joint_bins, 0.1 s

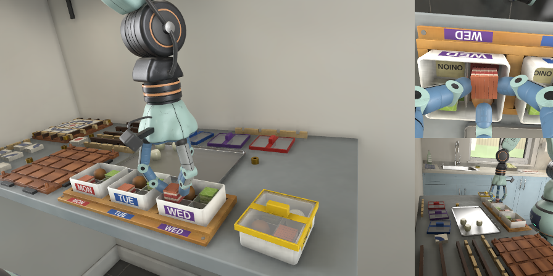R joints 6 11 137 2 26 -87, 305 -33 921, -1 0 -100, 20 98 0, 26, tips 0 -22 146, 20 12 146, -16 9 145. Torso joints 279. Base. Camera 63 -368 1146, 66 67 -34, 68 -73 -11

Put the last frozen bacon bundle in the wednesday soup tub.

129 128 129 129 128 132 19 128 128 128 128 128 128 128 128 128 128 128 128 128
